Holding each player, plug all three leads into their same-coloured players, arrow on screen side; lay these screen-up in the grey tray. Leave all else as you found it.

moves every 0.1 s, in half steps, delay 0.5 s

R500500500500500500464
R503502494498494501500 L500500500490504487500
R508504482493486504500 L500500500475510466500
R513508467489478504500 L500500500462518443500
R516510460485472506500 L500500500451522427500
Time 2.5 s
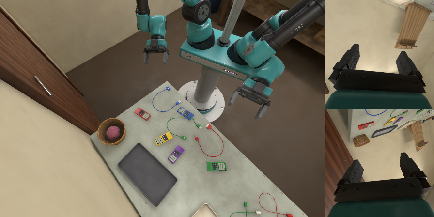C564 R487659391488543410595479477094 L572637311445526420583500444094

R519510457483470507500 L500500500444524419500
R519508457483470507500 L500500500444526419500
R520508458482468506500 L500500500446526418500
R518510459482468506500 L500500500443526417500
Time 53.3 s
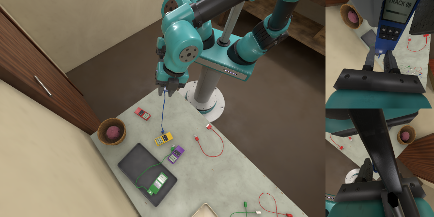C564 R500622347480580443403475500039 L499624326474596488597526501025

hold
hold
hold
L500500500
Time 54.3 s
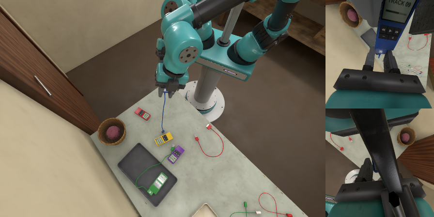C564 R500622346480579442403475499039 L499624325475596487597525500025

hold
L507478484
L519460468502498499518
L546476460503488498500
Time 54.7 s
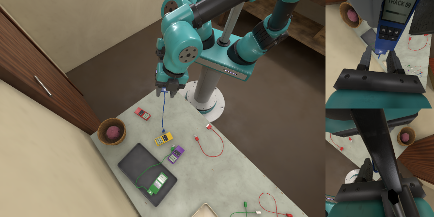C564 R500622346480579442403475499039 L499624325475596487597525500040

R498500497 L572510461505478497500
R485502479499506498500 L586542469507472496500
R467506459498512497500 L586564480508470493500
R452510438497516495500 L584574486508470493500
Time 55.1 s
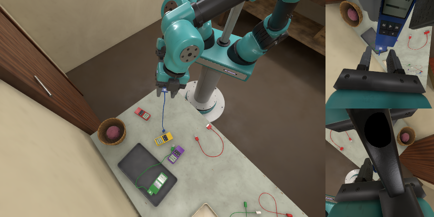C564 R500622346480579442403475499039 L500621323475596487597525500040

R443512425497520495500 L585574488508470493500
R439516419497522495500 L586576485509470495500
R440520421496522493500 L583576487509472495500
R445532421496522493500 L577582490508472493500
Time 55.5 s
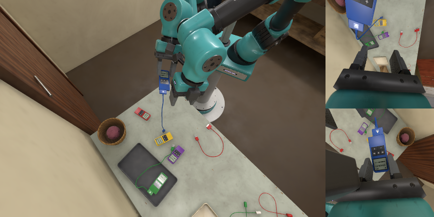C564 R498623343479579442403476502039 L515625316480597487596522518058

R454546425497522495500 L569586495508472493500
R466562429497522495500 L557596499508470493500
R476572435496522493500 L547602505508470493500
R478580439496522493500 L540606509509472495500
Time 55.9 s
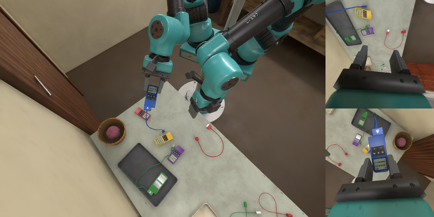C564 R486626327474579444403480517039 L534641313487599490590517540058

R481582439496522493500 L537606508507472496500
R485580442496522493500 L537604508506472494500
R482582441496522493500 L536600509508472493500
R482582441497522495500 L525568507505480497500
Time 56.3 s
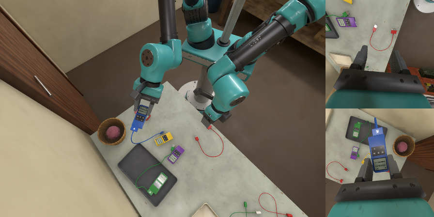C564 R477637311470579448407486532039 L548661312493600493580509560058

R482582441497522495500 L513536502502486499500
R486580444496522493500 L505512501500470500500
R484584445496520493500 L500504500502444499500
R486584452497518495500 L500500500501420502500
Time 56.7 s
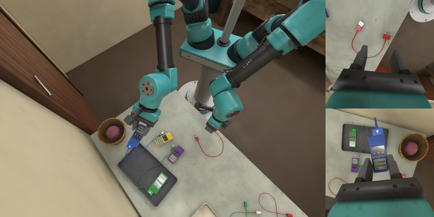C564 R473655298466580451413492548039 L556684314499600498565503576058

R488586463498516497500 L500500500501404502500
R495560480497510499500 L500498500501398502500
R499536494 L499500498501396502500
R500512500 L500500500500396500500
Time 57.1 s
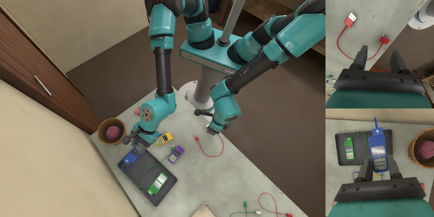C564 R469673286462581455421497562039 L559691315500600499548501588058

R500506500 L500500500500396500500
L500500500501398502500
L500500500501396502500
L500500500501396502500
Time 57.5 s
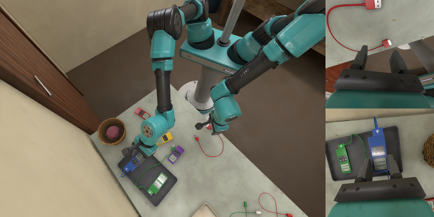C564 R467688279459581458428500569039 L559691315500600500479500598058

L500500500501396502500
L500500500501398502500
L500500500500396500500
L500500500500402500500
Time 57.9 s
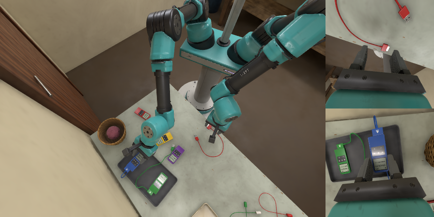C564 R467689279460581458428500569039 L559691315500600500416500555058

L500500500501418502500
L500500500501444502500
L500500500500472500500
hold
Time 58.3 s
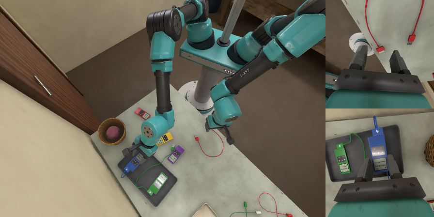C564 R467689279460581458428500569039 L559691315500600500402500480058

hold
hold
hold
R501514509501500497500 L501520506500498500478
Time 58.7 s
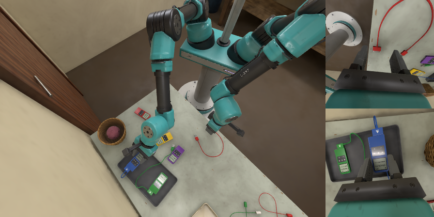C564 R467689279460581458428500569039 L559691315500600500426500433058

R502528515 L504542511500494500500
R501534513502500499500 L505546509
R502530508502500499500 L503538505501496502500
R502526503 L501532502
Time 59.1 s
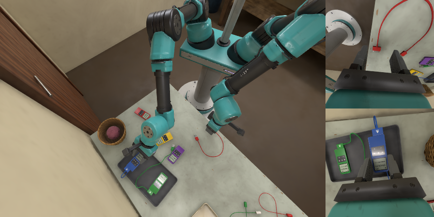C564 R467689279460581458428500569039 L559691315500600500426500433058

R500520500 L501524502
R500516500 L500514500
R500514500 L500506500500500500479
R500510500 L500508500
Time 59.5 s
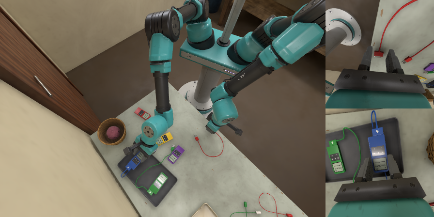C564 R468695282460582459428500569039 L559699316500600500428500431036

R500508500502500499510
R500506500
hold
hold
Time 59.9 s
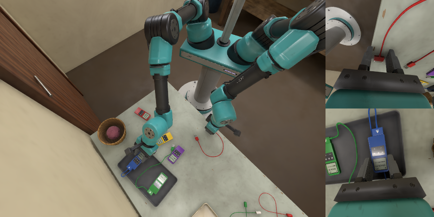C564 R468699282461582459428500569039 L560703317500600500429500430036

R500498500
hold
hold
hold
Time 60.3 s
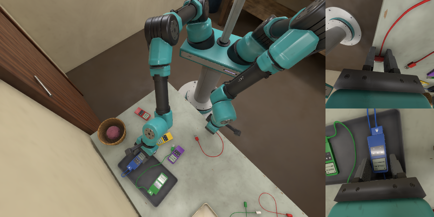C564 R468700282461582459428500569049 L560703317500600501429501429025

R503474505500502500523 L498480497
R507452512499504498500 L496452498500502504500
R510448522500516496500 L496440500505502513500
R508466530501530495500 L492444498511504526500
R506476538500536493500 L489448497514504531500
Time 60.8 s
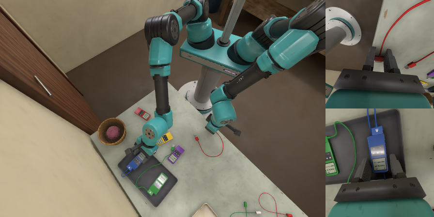C564 R468699282461582459428500569049 L560703317500600501429501429025

R504490546500538493500 L485454497514504531500
R505496548500538493500 L481454495514506531500
R505500548503536494500 L478452494515506533500
R503500549502536492500 L478448494516506535500
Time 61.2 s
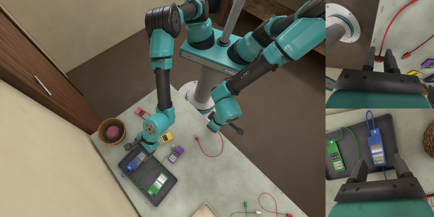C564 R469691285459583462434502575071 L559694317493600503428497430025

R503502549502538492500 L478450494516506535500
R503504549500538493500 L478450494516506535500
R505504548500536493500 L477450492516504535500
R506502550502536492500 L477448492516504535500
